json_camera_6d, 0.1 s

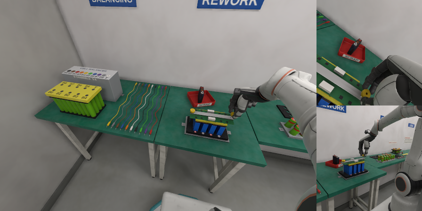R 396 37 644, 1 74 67, 23 -65 72, 17, tips 21 46 177, 34 84 178, 8 83 178, -14 61 80, -31 59 72. Base. Camera 626, 0 -74 -67
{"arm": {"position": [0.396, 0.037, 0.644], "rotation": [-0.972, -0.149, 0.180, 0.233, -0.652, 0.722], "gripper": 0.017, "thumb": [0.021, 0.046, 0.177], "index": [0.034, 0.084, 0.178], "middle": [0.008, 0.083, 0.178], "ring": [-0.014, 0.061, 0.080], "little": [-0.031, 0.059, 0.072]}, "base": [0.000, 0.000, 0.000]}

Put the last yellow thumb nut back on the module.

{"arm": {"position": [0.396, 0.038, 0.647], "rotation": [-0.972, -0.149, 0.180, 0.233, -0.652, 0.722], "gripper": 0.001, "thumb": [0.023, 0.055, 0.175], "index": [0.032, 0.078, 0.176], "middle": [0.008, 0.080, 0.177], "ring": [-0.014, 0.061, 0.079], "little": [-0.031, 0.059, 0.073]}, "base": [0.000, 0.000, 0.000]}
